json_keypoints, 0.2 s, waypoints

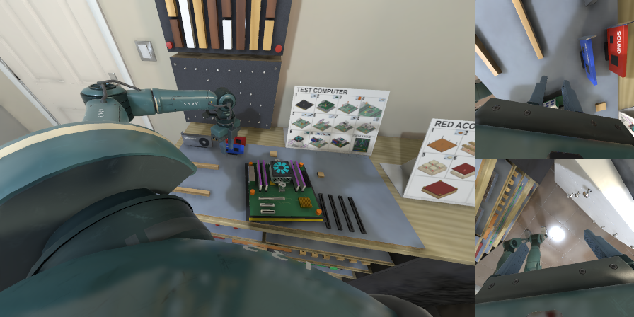R 362 -380 216, 0 0 -100, 0 -100 0, 110. L 399 448 118, -1 0 -100, 100 7 -1, 30. Base. Head 46 44. Camera 86 59 548, 50 51 -70, 72 -69 0
{"right": {"points": [361.8, -380.5, 336.0, 361.8, -315.5, 216.0, 361.8, -445.5, 215.9]}, "left": {"points": [399.7, 448.0, 237.9, 424.1, 449.4, 117.8, 374.0, 445.8, 118.1]}, "base": [0.0, 0.0, 0.000], "head": [0.805, 0.775]}

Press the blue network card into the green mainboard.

{"left": {"points": [419.1, 461.1, 234.9, 443.7, 467.0, 115.0, 394.8, 455.7, 114.9]}, "base": [0.2, -0.2, 0.000], "head": [0.802, 0.775]}
